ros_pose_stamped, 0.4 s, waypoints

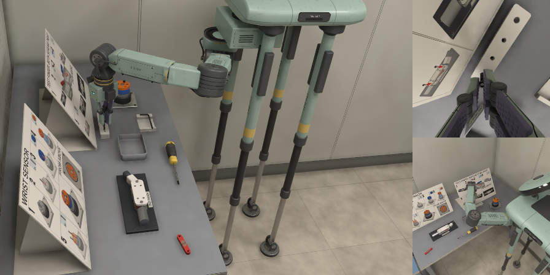R 668 131 75, 0 0 -100, -87 -50 -1, 6. Base. Camera 815 1570 1075, -28 -76 -59, -96 27 11
pose: {position: {x: 0.6685, y: 0.1307, z: 0.0754}, orientation: {x: -0.865, y: 0.502, z: -0.001, w: 0.003}}
gripper: {position: 0.0057}
base: {forward: 0.0000, left: 0.0000, turn_left: 0.000}

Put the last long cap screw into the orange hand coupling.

pose: {position: {x: 0.6551, y: 0.1055, z: 0.1447}, orientation: {x: -0.969, y: 0.249, z: -0.001, w: 0.000}}
gripper: {position: 0.0000}
base: {forward: -0.0002, left: 0.0001, turn_left: 0.000}
